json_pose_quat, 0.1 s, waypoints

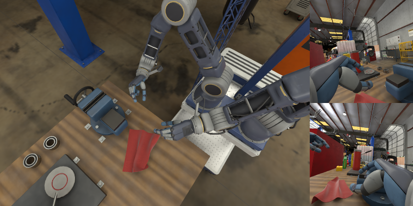R 479 -365 1006, 57 68 -46, 79 -30 53, 22, tips 13 15 104, 13 64 105, 5 36 63, -9 34 56. L 551 -195 1093, 30 -77 -56, -88 1 -48, 23, tips 12 -15 104, 13 -64 105, 5 -36 62, -9 -34 56. Camera 723 -105 1664, -37 -26 -89, -62 78 3
{"right": {"position": [0.479, -0.365, 1.006], "rotation": [0.060, -0.619, -0.588, -0.517], "gripper": 0.022, "thumb": [0.013, 0.015, 0.104], "index": [0.013, 0.064, 0.105], "middle": [0.005, 0.036, 0.063], "ring": [-0.009, 0.034, 0.056]}, "left": {"position": [0.551, -0.195, 1.093], "rotation": [0.133, 0.542, -0.698, 0.448], "gripper": 0.023, "thumb": [0.012, -0.015, 0.104], "index": [0.013, -0.064, 0.105], "middle": [0.005, -0.036, 0.062], "ring": [-0.009, -0.034, 0.056]}}

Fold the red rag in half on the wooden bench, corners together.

{"right": {"position": [0.493, -0.341, 0.983], "rotation": [0.073, -0.595, -0.659, -0.453], "middle": [0.005, 0.036, 0.062], "ring": [-0.009, 0.033, 0.055]}, "left": {"position": [0.538, -0.207, 1.037], "rotation": [0.090, 0.515, -0.767, 0.373], "middle": [0.005, -0.036, 0.063]}}
